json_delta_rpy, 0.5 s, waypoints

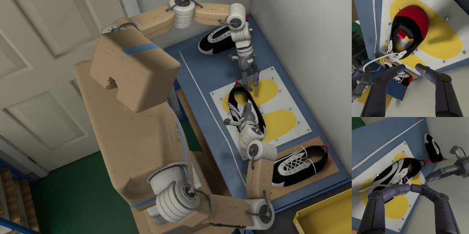R 379 40 148, 24 70 -67, 51 50 70, 0, tips 0 -8 131, 0 5 132. L 465 139 126, -3 -57 -82, 80 48 -36, 21, tips 0 19 146, 0 -18 146. Base. Camera 51 -580 1660, 5 43 -90, 92 -37 -12

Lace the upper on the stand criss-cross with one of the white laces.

{"right": {"position": {"x": -1.5, "y": 4.2, "z": 6.2}, "rotation": {"roll": 0.8, "pitch": 35.6, "yaw": -41.6}, "thumb": {"thumb_x": 0.0, "thumb_y": 6.3, "thumb_z": -3.7}, "index": {"index_x": 0.0, "index_y": -10.8, "index_z": -6.8}}, "left": {"position": {"x": -0.1, "y": 0.2, "z": 0.0}, "rotation": {"roll": 0.0, "pitch": 0.1, "yaw": 0.0}, "thumb": {"thumb_x": 0.0, "thumb_y": 0.4, "thumb_z": -0.3}, "index": {"index_x": 0.0, "index_y": -0.4, "index_z": 0.2}}, "base": {"forward": 0.1, "left": 0.0, "turn_left": 0.0}}
